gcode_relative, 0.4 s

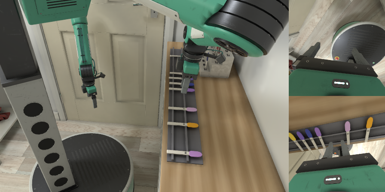R 383 -319 921, -6 6 -100, -57 -82 -2, 27. L 175 252 526, 0 0 -100, -2 -100 0, 110. Camera -77 -839 1412, 39 68 -62, 88 -48 1

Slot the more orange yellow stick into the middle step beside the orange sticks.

T1 G91 G1 X-52.9 Y-67.6 Z-16.5 A7.4 B10.7 C0.9 S26.9
